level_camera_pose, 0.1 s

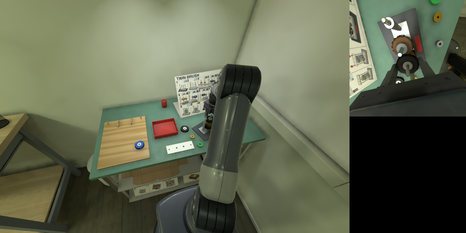R 227 615 574, 0 100 0, 58 0 -82, 57. Base. Head -16 46. Camera 1543, 0 72 69, 100 0 0
R557654394500600500558500418057 B500500500 E500500

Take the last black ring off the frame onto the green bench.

R557652394500600500558500418049 E499500
